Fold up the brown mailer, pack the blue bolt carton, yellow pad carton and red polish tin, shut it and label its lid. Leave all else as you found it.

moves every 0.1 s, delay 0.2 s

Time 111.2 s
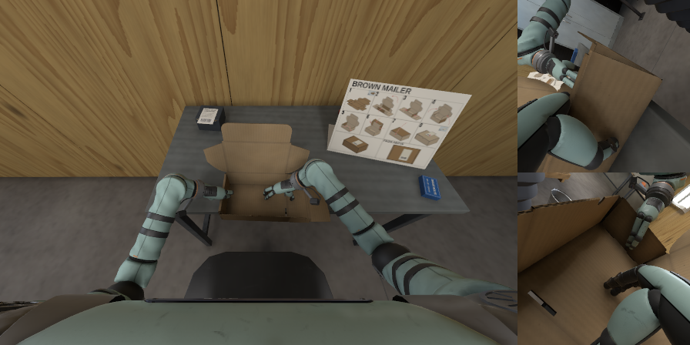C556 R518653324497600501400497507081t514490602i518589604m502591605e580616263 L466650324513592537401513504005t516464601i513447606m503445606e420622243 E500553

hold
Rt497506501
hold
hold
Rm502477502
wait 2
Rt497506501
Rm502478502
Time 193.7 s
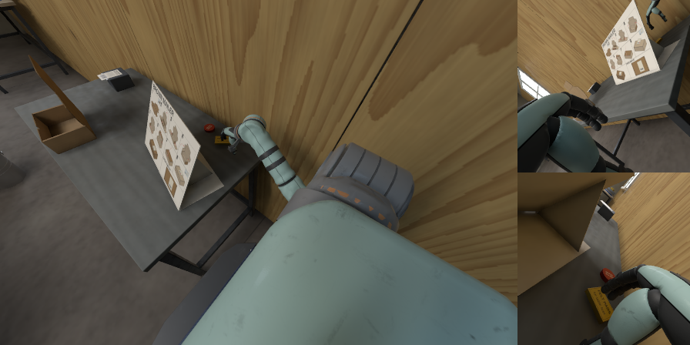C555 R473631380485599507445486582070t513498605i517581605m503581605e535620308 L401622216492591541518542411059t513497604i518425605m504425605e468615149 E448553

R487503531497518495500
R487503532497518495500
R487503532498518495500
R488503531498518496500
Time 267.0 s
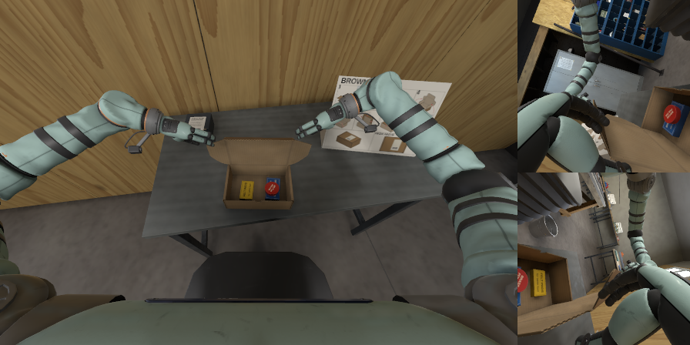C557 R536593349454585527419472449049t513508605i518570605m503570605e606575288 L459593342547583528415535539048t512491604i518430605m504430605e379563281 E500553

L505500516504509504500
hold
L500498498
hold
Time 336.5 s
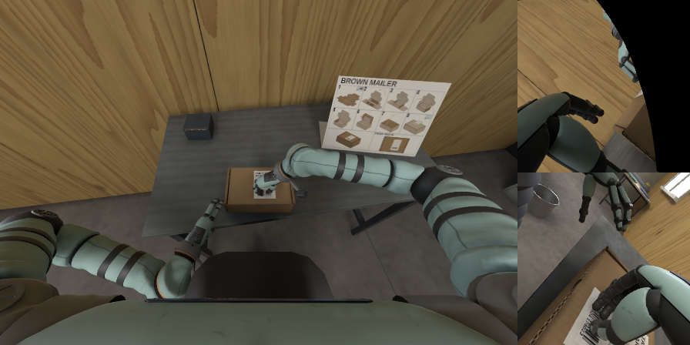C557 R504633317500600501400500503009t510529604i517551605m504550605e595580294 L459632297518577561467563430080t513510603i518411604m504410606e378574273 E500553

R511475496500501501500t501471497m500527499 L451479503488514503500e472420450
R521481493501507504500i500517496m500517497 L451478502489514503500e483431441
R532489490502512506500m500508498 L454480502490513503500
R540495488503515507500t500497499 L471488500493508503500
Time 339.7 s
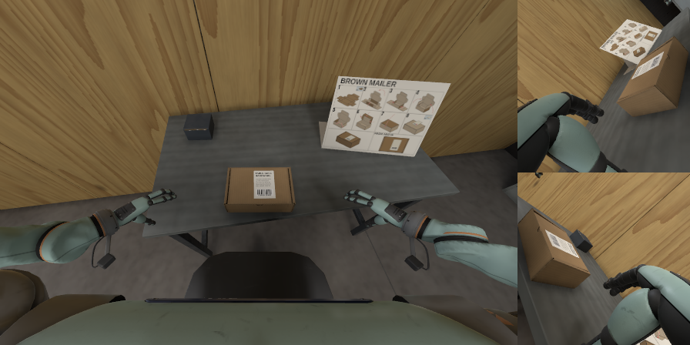C556 R572621298473590533443457570081t513489603i518589604m503590605e633552218 L427621299528591532441542431080t513510603i518411604m504410606e365532246 E500553

done
